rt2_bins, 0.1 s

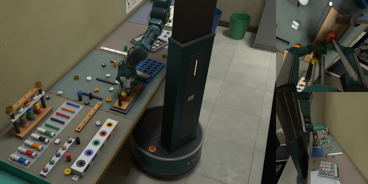R -50 358 69, 0 0 -100, -86 -50 0, 34, tips 0 -25 152, 22 13 152, -22 13 152. Base. Camera -1044 999 1008, 63 -45 -63, -58 -82 0

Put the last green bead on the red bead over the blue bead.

0 128 128 131 128 128 128 193 128 128 128 128 128 128 128 128 128 128 128 128
